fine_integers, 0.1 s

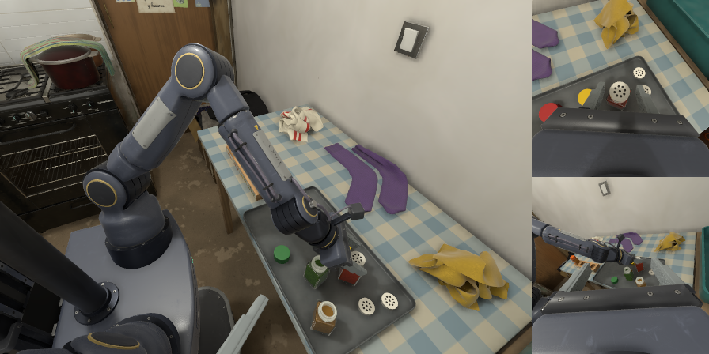R 319 -266 1166, 71 64 -28, 60 -76 -24, 110. L 557 -112 927, 67 -27 -69, -38 -93 0, 56. Base. Camera 264 -300 1453, 23 67 -70, 95 -32 1
31944,-26594,116624,-20763,-5082,-14132,11000,55677,-11229,92667,27119,-5328,11523,5648,0,0,0

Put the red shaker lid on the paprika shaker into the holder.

31941,-26597,116609,-20762,-5091,-14145,11000,55694,-11120,93538,27131,-5216,11418,5648,-16,-1,-2
